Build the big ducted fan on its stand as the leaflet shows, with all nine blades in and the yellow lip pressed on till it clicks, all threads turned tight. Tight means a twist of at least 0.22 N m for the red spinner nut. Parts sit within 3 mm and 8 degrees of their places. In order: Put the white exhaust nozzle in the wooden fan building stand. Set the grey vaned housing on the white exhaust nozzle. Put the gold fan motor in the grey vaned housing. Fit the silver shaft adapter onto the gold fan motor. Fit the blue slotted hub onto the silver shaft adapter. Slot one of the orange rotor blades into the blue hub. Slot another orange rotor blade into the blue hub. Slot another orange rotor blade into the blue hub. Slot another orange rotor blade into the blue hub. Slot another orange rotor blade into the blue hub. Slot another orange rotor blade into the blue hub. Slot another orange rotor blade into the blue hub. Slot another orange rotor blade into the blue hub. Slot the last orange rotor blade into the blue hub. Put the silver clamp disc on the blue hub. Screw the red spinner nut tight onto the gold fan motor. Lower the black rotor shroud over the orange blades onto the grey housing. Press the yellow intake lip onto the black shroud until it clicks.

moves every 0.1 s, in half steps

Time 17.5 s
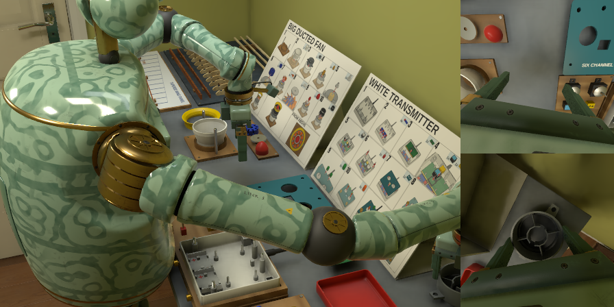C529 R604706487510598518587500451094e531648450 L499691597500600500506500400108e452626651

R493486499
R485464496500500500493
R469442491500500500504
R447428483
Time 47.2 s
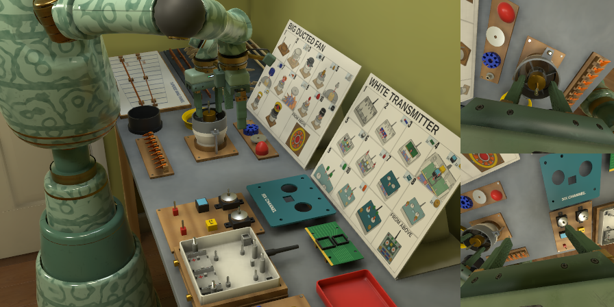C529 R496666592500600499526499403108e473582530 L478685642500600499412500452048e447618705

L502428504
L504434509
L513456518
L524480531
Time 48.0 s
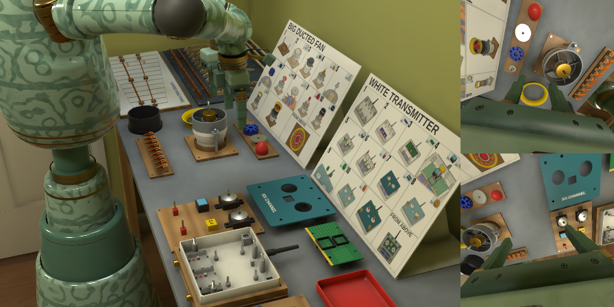C529 R496666592500600499526499403108e473582530 L489679656499600500412499452048e447612712

L549576561
L546584558
L542586551
L537578544
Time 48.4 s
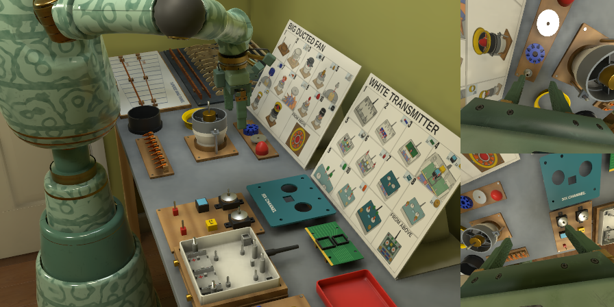C529 R496666592500600499526499403108e473582530 L499697668498600500412498452048e444621710

L527560533
L517536521
L508516507
L501504502
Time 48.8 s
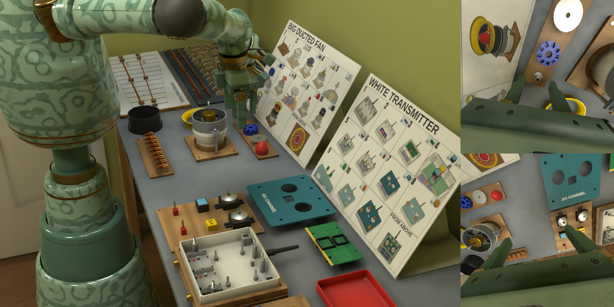C529 R496666592500600499526499403108e473582530 L502704672499600500412499452048e443626706

hold
hold
hold
L500498500500500500478
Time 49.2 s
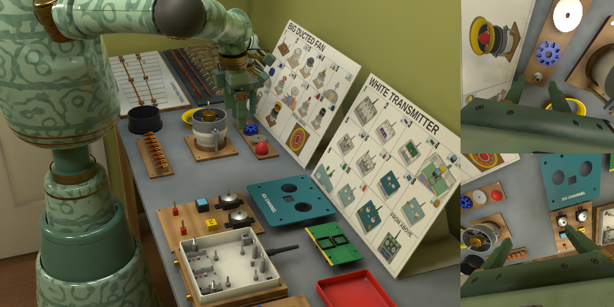C529 R496666592500600499526499403108e473582530 L502704672499600500412499452047e443626707

hold
hold
hold
hold
L499510498
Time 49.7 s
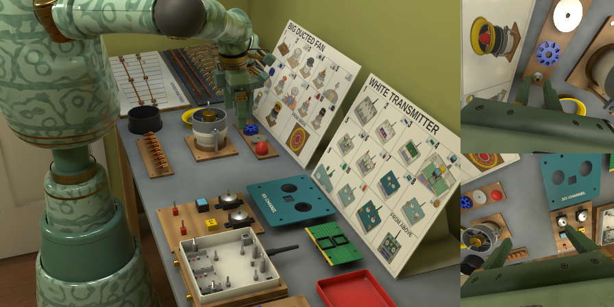C529 R496666592500600499526499403108e473582530 L502704672499600500412499452026e443626706

L497524499
L497528499
L498524501
L500514500
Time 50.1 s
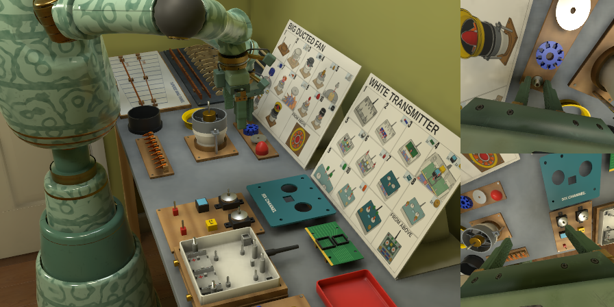C529 R496666592500600499526499403108e473582530 L501710672499600500412499452026e442628704

L500506500
hold
hold
L498498501499500498482
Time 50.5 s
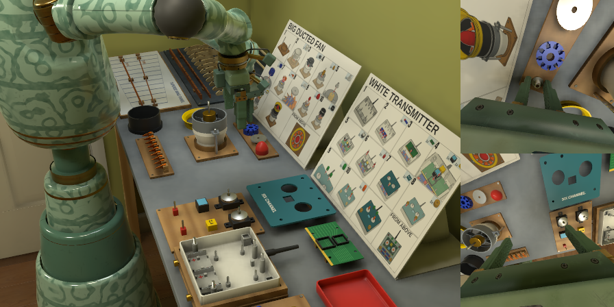C529 R496666592500600499526499403108e473582530 L502710672499600500412499452026e442629703

hold
hold
hold
L499498498
L494480492500500500496
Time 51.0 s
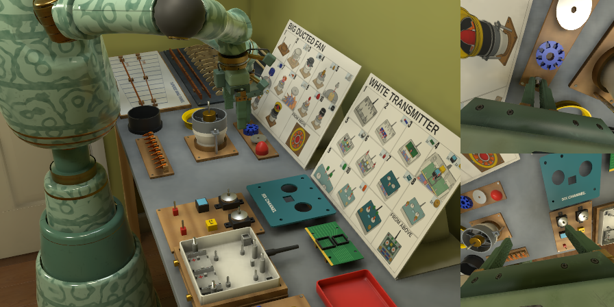C529 R496666592500600499526499403108e473582530 L501710672500600499412500452011e442629704

L488454484500500500504
L475432472e509464533
L464420458
L455416448
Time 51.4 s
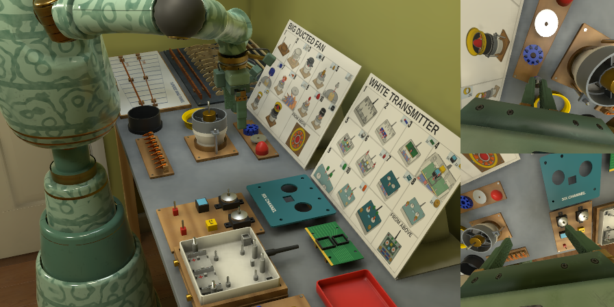C529 R496666592500600499526499403108e473582530 L496695665501600499412501452011e443622711

L453416445
L453422445
L455430448
L455436448
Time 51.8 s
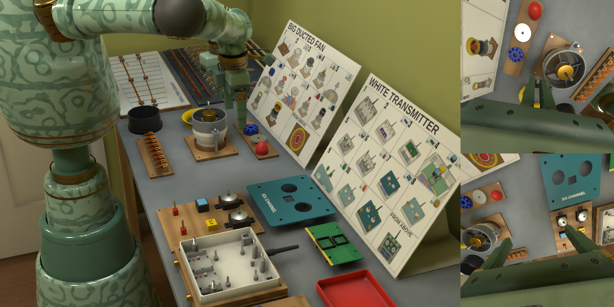C529 R496666592500600499526499403108e473582530 L487679653501600499412500452011e446614712

L457442448501500502500
L461460452
L467482460
L476504469
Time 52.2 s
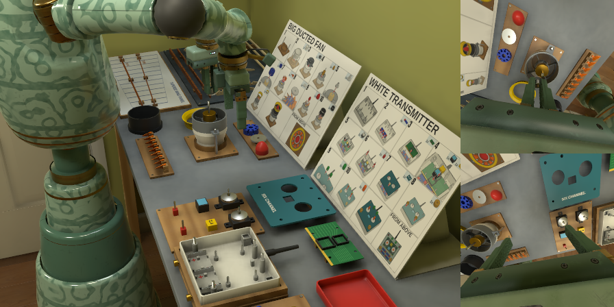C529 R496666592500600499526499403108e473582530 L479672644500600500412500452011e448608709

L484514481
L491514491
hold
hold
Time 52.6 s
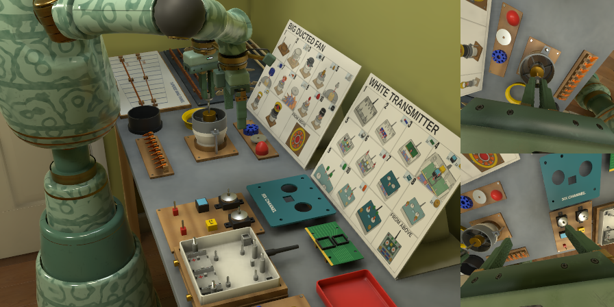C529 R496666592500600499526499403108e473582530 L478675642500600499412500452011e448609707

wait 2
L500500500
L500504500
L500508500
L500510500
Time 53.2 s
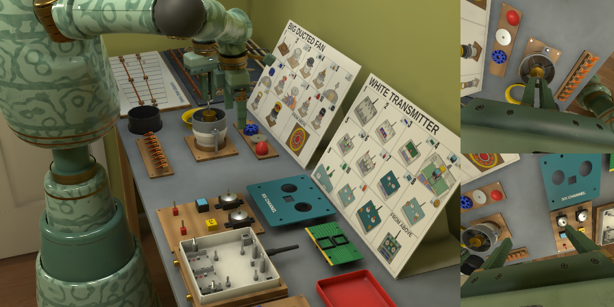C529 R496666592500600499526499403108e473582530 L478676642500600500412500452011e448610707

L500510500
L500510500
L498510501
L498510501
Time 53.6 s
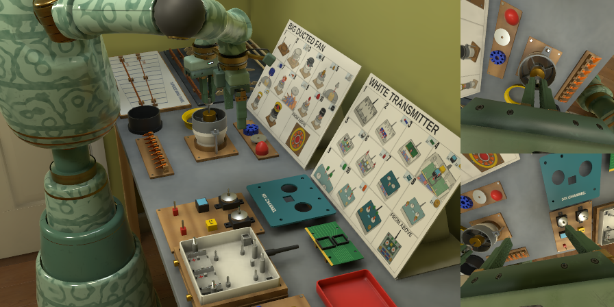C529 R496666592500600499526499403108e473582530 L478678642500600500412500452011e448612706

L500510500
L500510500
L499510498
L500510500
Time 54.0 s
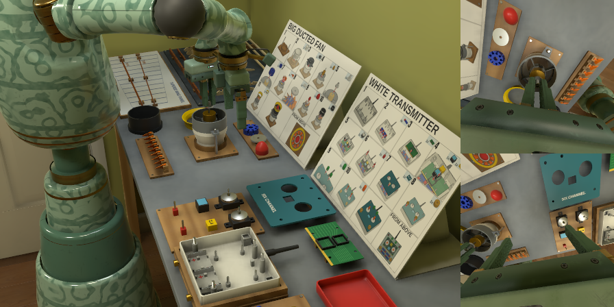C529 R496666592500600499526499403108e473582530 L478681642500600500412500452011e448613706

L500512500
L498512501
L498510501
L500510500
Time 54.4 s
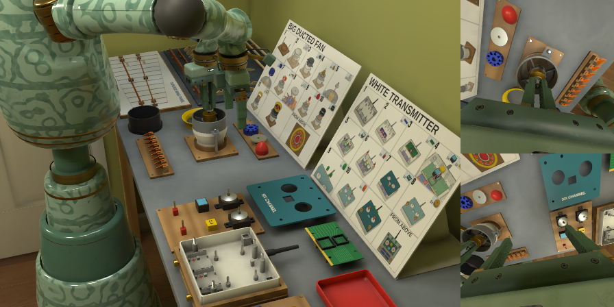C529 R496666592500600499526499403108e473582530 L478683642500600500412500452011e447615706

L500510500
L500510500
L498508501
L498506501
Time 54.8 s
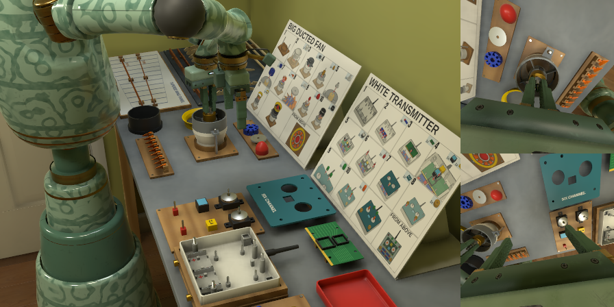C529 R496666592500600499526499403108e473582530 L478685642500600500412500452011e447616705

hold
hold
L500500500
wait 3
R500500500500500500460 L500500500500500500518
R500500500500500500460
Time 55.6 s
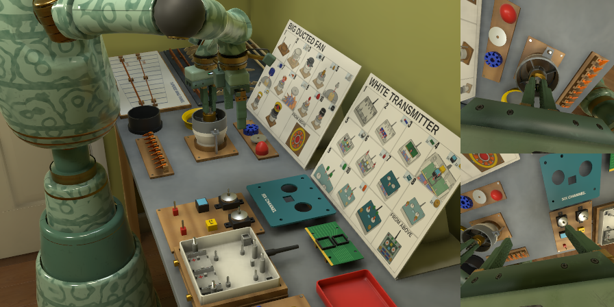C529 R496666592500600499526499403096e473582530 L478685642500600500412500452013e447616705

R497500499500500500462
hold
L497492499
R500498500 L497472499
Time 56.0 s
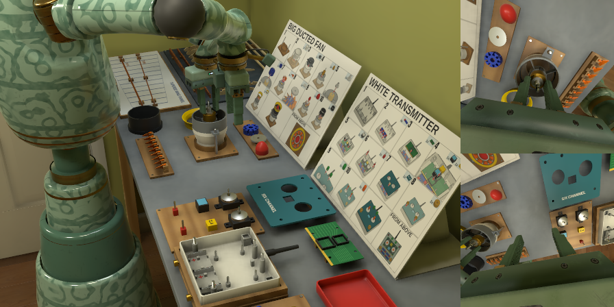C529 R496666592500600499526499403058e473582530 L478685642500600500412500452029e447616705

R501500506500502500500 L499452503
R505508529500508500500 L497450512500494500500
R510516557500516500500 L492458529501484502500
R512522585500524500500 L486468558501464502500
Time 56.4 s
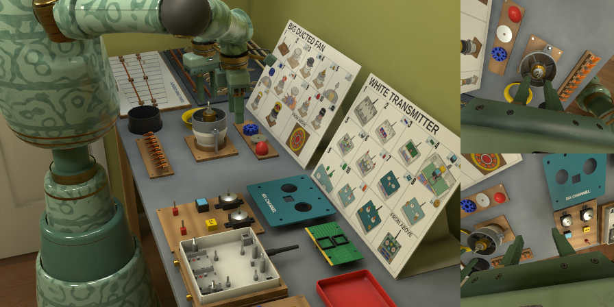C529 R497668598500600499520499402058e477583535 L477675644500600500415500447029e448609709

R514526602500528500500 L480474587500446500500
R516530610502530499500 L473480604500436500500
R518530609501530497500 L471484610501432502500
R517528608501530497500 L471486610499430503500
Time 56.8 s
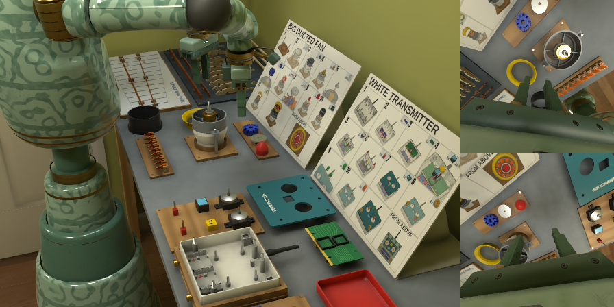C529 R500674620500600498498498400058e486589556 L472671665501600500445500416029e441602728

R518528609502530499500 L472488611501430502500
R518530609502530499500 L471488610501432502500
R518528605503530496500 L474488602501438502500e434482574
R516526597503528496500 L480490578501452502500e446494553
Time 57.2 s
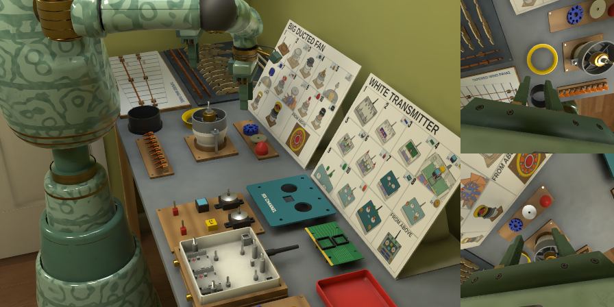C529 R504680643499600499476499403058e488597579 L466668687500600499491500400029e428597746

R513526582501524497500 L485492552501468502500e463494534
R511532555501516497500 L493496523500484500500
R509546531501510497500 L499500507
R507568519502506499500
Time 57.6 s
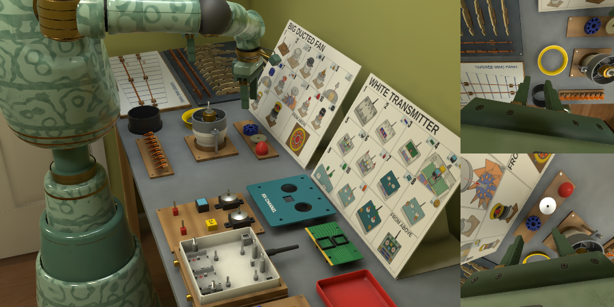C529 R506688656500600499463499407058e484604594 L464667694500600499507499400029e422597751

R503584516502504499500
R503574510
R502550504
R502524499501500497500
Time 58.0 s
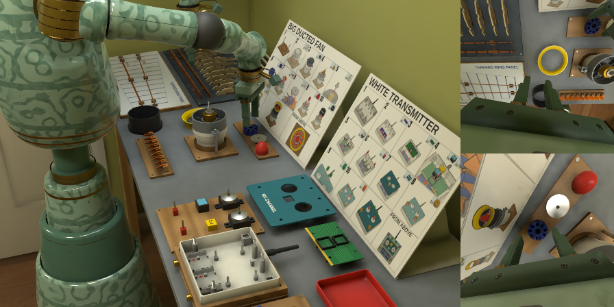C529 R506703659499600499462499408058e480615600 L465667694500600500506499400029e423597751

hold
hold
hold
R499512498
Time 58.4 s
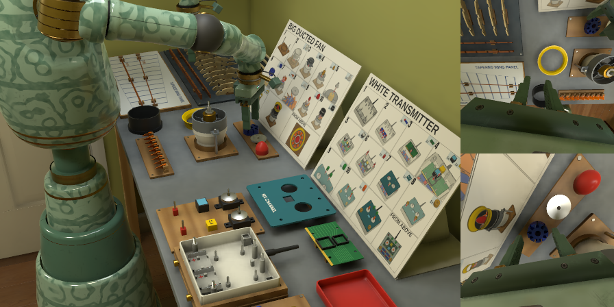C529 R506704659500600499461499408058e480616600 L465667694500600500506500400029e423597751

R498526496
R498530496
R499522498
R500510500
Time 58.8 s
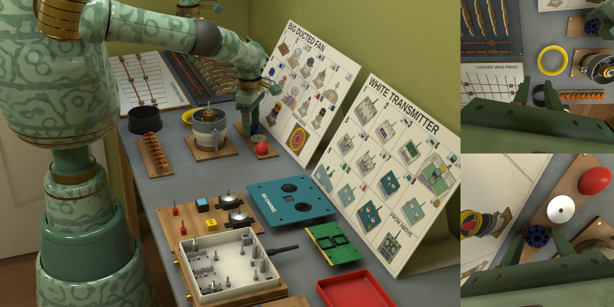C529 R506709658500600499461499408058e478619601 L465667694500600500506500400029e423597751

hold
R500500500
hold
R498500501500500500482
hold
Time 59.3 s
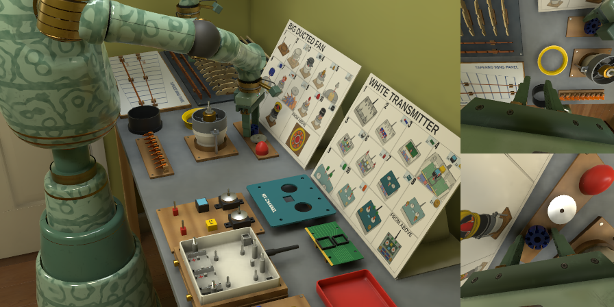C529 R506710659500600499461500408045e478620602 L465667694500600500506500400029e423597751

hold
R499498498
R499494498
R499476498500500500493
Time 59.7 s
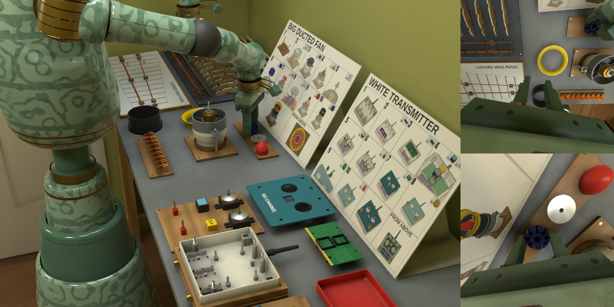C529 R506709658500600499462500408045e478619601 L465667694500600500506500400029e423597751

R496454497500500500504
R485432492
R471416485
R460408477
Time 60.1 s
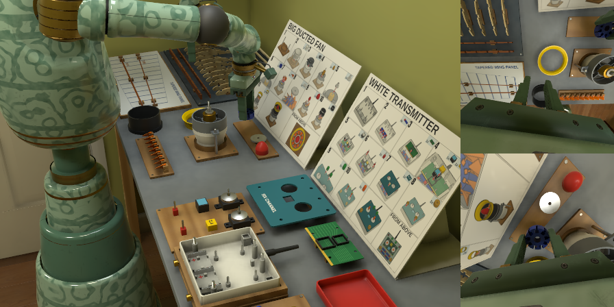C529 R502694656501600500462500408045e483609595 L465667694500600499506499400029e423597751

R452408474499502503500
R443412470
R437420466499502503500
R442438468498504501500
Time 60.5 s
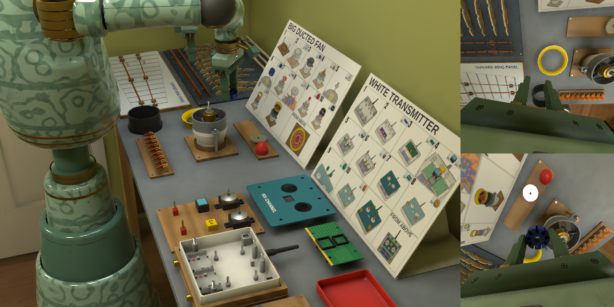C529 R490676650501600500460500408045e487595583 L465667694500600499506499400029e423597751

R448454472
R452476474
R455494475
R460510477501502502500
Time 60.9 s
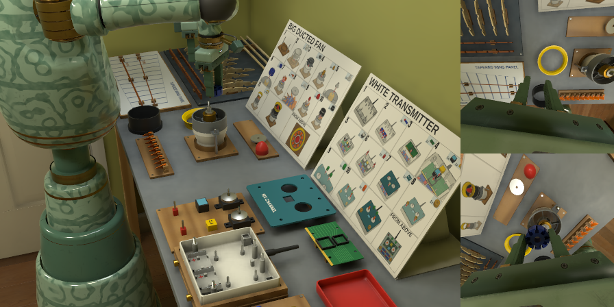C529 R481672644501600499459500409045e488590578 L465667694500600499506499400029e423597751

R467520483
R480528490
R491530495
R499522498
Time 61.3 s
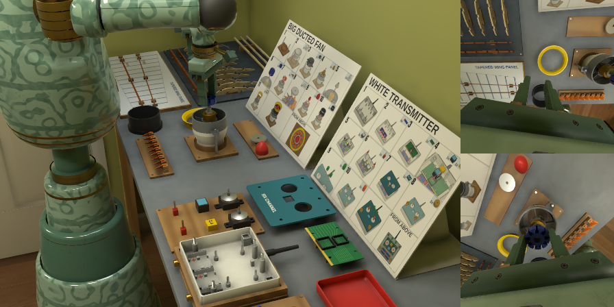C529 R477678642500600500459500409045e488594576 L465667694500600500506500400029e423597751

hold
hold
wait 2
R500502500
R501506497
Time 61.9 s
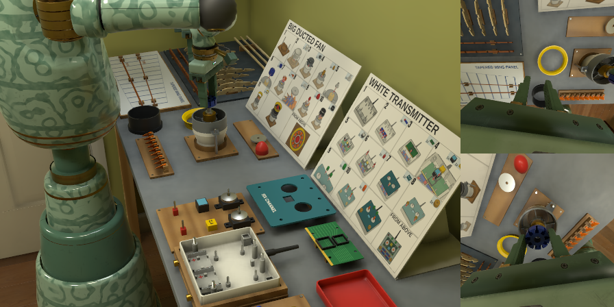C529 R478679642500600500459500409045e488595576 L465667694500600500506500400029e423597751

R498508496
R499508498
R499510498
R500510500
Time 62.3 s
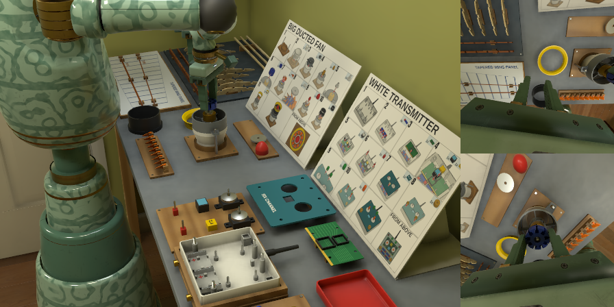C529 R478681642500600500459500409045e488596576 L465667694500600500506500400029e423597751

R500510500
R500508500
R499510498
R497510499
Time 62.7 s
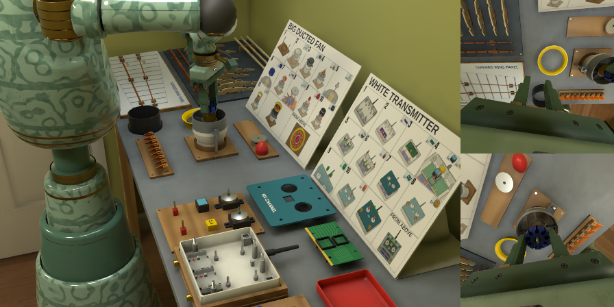C529 R478683642500600500459500409045e488597576 L465667694500600500506500400029e423597751

R498508501
hold
hold
hold
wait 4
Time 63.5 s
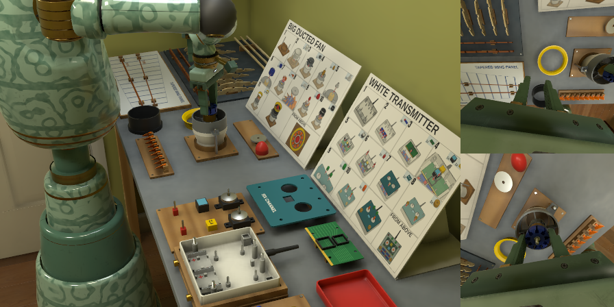C529 R478684642500600500459500409045e488598577 L464667694500600500506500400029e423597751

R500500500500500500510
hold
R499498498
R499480498
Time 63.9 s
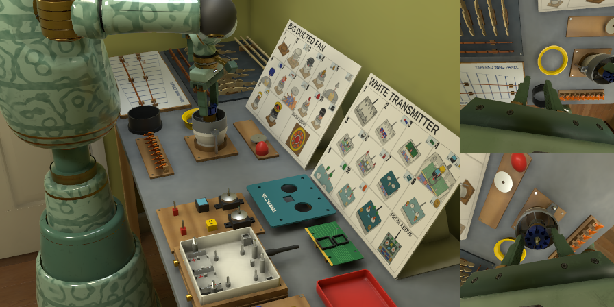C529 R478684642500600500459500409055e488598577 L465667694500600500506500400029e423597751

R498456501
R495446498500498500500
R490452489500494500500
R479468475498484501500
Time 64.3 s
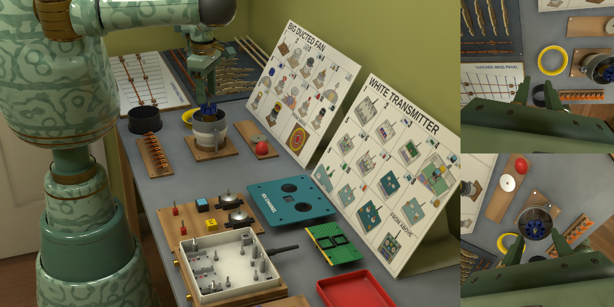C529 R476673640500600500462500408055e488591574 L465667694500600499506499400029e423597751

R467486460498474501500
R459502451500470500500
R455516448500468500500
R453536445498466501500
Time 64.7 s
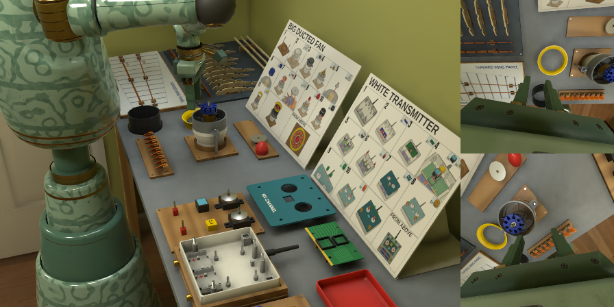C529 R468675630501600500484500401055e487589568 L464667694500600500506499400029e423597751

R452558443498464501500
R451570441500464500500
R451576439500464500500
R449576440498464501500
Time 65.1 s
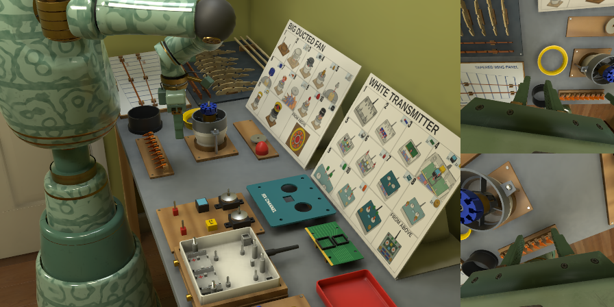C529 R458690617501600500511500401055e487596563 L465667694500600500506499400029e423597751

R451574444498464501500
R459562453500470500500
R474542468500480500500
R484522481500490500500
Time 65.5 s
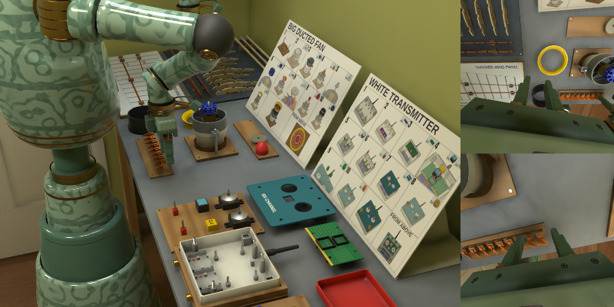C529 R450702608500600500530499404055e486604562 L465667694500600500506500400029e423597751

hold
hold
hold
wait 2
R500500500500500500460
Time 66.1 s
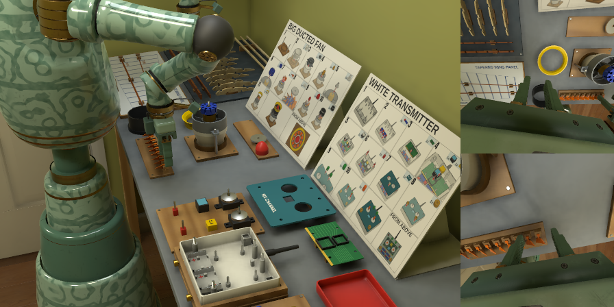C529 R450702608500600500530500405055e486605562 L465667694500600500506500400029e423597751

R500500500500500500460
R500500500500500500460
R500498500500500500489
hold
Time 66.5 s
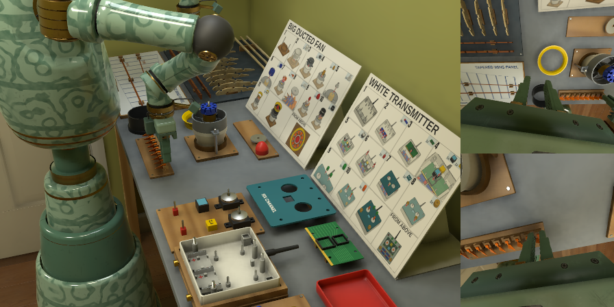C529 R450702608500600500530500405011e486605562 L465667694500600500506500400029e423597751

R499504498
R496512497498500501500e496518491
R496516497e495524485
R496512497e494522487
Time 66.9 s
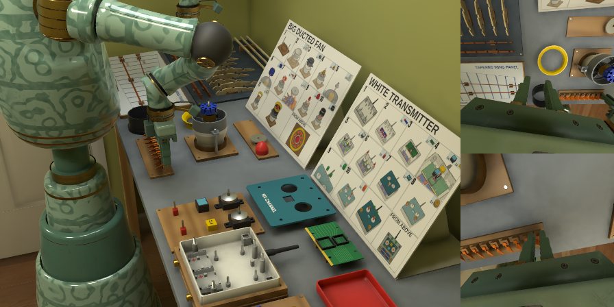C529 R450705608500600499530499405011e485608560 L464667694500600500506500400029e423597751

R499506498
R500502500
hold
hold
R500500500501500502496
